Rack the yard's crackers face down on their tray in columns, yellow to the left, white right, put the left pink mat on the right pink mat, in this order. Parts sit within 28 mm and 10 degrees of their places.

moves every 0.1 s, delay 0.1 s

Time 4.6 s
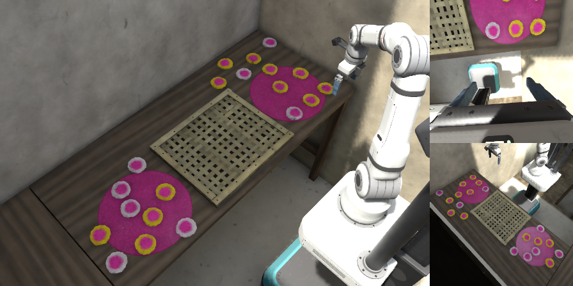C553 R619770531500600500571500570110e622663451

hold
B503500501
B509500503
B518500507
B526500512
B534501517
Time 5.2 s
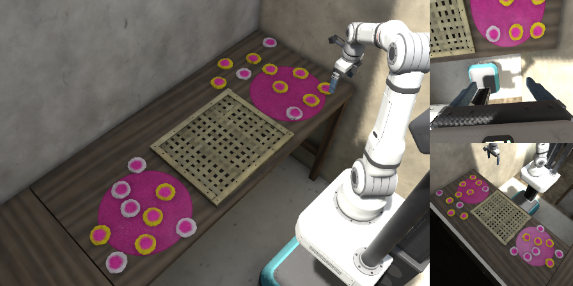C553 R615770535500600500571500571110e619663454

B540501521
B546501523
B548501525
R499500500 B549502526
B548502526
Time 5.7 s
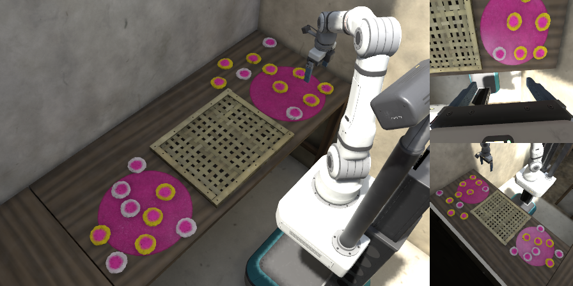C553 R592770550500600500567500574110e602663468

B546503524
B541503521
B535503517
B527504510
R501500500 B518504503
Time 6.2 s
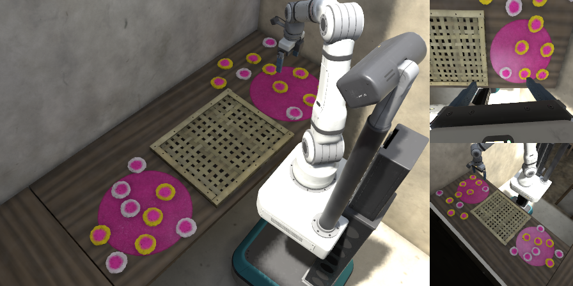C553 R566770562500600500561500579110e581663482

B509505498
hold
R501499499
hold
hold
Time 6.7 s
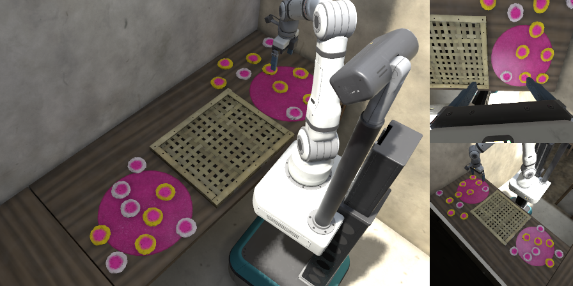C553 R563770564500600500561500580110e577663485

R495501495502500501480 B500500500
R489502489504501501500
R478506478504499501500
R469510469504497502500
R464513464503495502500
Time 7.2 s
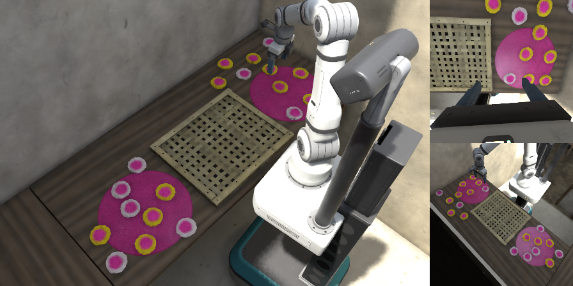C553 R556772557498600505560497580090e577661480

R463513463503494502500
R462514464502493503500
R462515464502492503500
R463516464502492503500
R463516463502491503500
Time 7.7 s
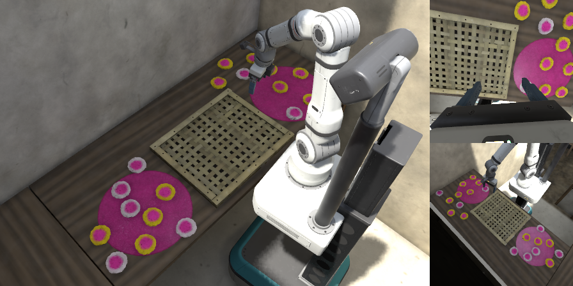C553 R537780538494599509550495586090e575660471

R463516464501491503500
R463517464501491503500
R462517464501491503500
R462517464501490504500
R463517464501490504500
